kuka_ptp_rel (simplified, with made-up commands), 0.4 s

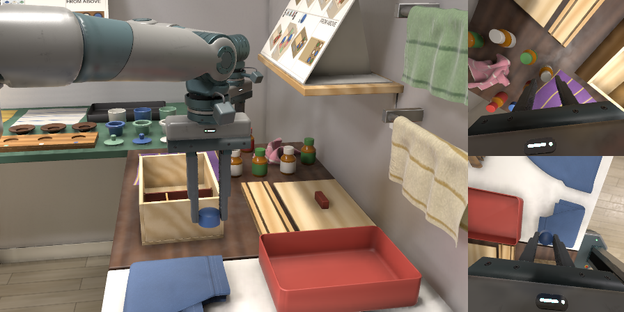R joints 122 60 -125 103 -76 81 -52, 571 -420 165, 0 0 -100, -100 1 0, 36. L joints 92 22 -92 75 91 -89 8, 715 117 101, 0 0 -100, -71 -71 -1, 49. Torso joints 625. Base. Camera 476 -1122 532, 18 92 -35, 98 -19 0

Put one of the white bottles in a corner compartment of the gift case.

R: GRIP(30.3)
L: PTP_REL {A1 -0.65, A2 -0.15, A3 -0.19, A4 -0.12, A5 -0.43, A6 0.46, A7 0.02}
L: GRIP(45.0)
